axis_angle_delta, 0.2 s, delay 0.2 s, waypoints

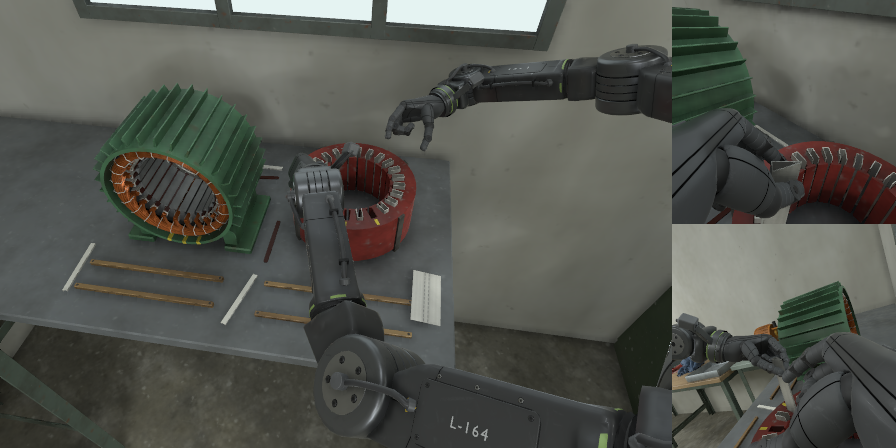R 572 -224 227, -35 86 -37, 86 45 23, 39, tips 13 4 105, 13 75 106, 5 37 62, -8 33 55, -18 33 50. L 657 -84 193, 4 -73 -69, -100 -1 -4, 0, tips 14 -33 104, 14 -47 104, 6 -36 57, -8 -35 50, -18 -34 45. Base. Camera 248 386 742, 42 -52 -75, -78 -63 0

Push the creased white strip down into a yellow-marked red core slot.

right position: 0.0 0.0 0.0; gripper: 4.0; thumb: 0.0 -0.1 0.0; index: 0.0 0.1 0.0; middle: 0.0 0.1 0.0; ring: 0.0 0.0 0.0; little: 0.0 0.0 -0.1
left position: -0.3 0.9 -3.5; rotation: -0.94 -0.24 0.23 1.0; thumb: 0.0 -0.1 0.0; index: 0.0 0.0 0.0; middle: 0.0 0.0 0.0; ring: 0.0 0.0 -0.1; little: 0.1 -0.1 -0.1
base: 0.0 0.0 0.0
